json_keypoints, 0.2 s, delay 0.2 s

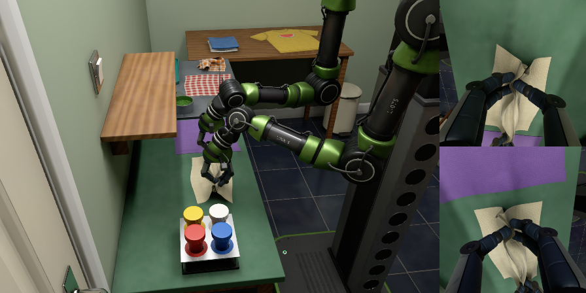R 473 -154 55, -2 0 -100, -99 10 2, 0, tips 0 -10 142, 12 3 145, -12 3 144. L 472 12 52, -1 0 -100, 100 4 -1, 0, tips 0 9 141, 12 -5 144, -12 -4 144. Base. Camera 563 868 800, -9 -81 -58, -99 12 -1
{"right": {"points": [475.7, -154.0, 175.0, 483.0, -155.2, 54.8, 463.1, -153.1, 55.3], "thumb": [0.0, -9.9, 142.3], "index": [11.5, 3.4, 144.6], "middle": [-11.5, 3.2, 144.3]}, "left": {"points": [473.6, 11.9, 172.5, 481.9, 12.5, 52.3, 462.0, 11.6, 52.6], "thumb": [0.0, 9.2, 141.3], "index": [11.5, -5.1, 144.0], "middle": [-11.5, -4.4, 143.9]}, "base": [0.0, 0.0, 0.000]}

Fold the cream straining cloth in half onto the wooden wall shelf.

{"right": {"points": [476.1, -153.7, 179.5, 484.1, -155.0, 59.4, 464.0, -152.9, 59.7], "thumb": [0.0, 3.4, 136.1], "index": [11.5, -8.1, 139.1], "middle": [-11.5, -7.2, 139.0]}, "left": {"points": [475.5, 13.3, 180.3, 483.6, 14.0, 60.2, 463.6, 13.2, 60.5], "thumb": [0.0, -1.8, 136.2], "index": [11.5, 5.6, 138.9], "middle": [-11.5, 5.9, 138.9]}}
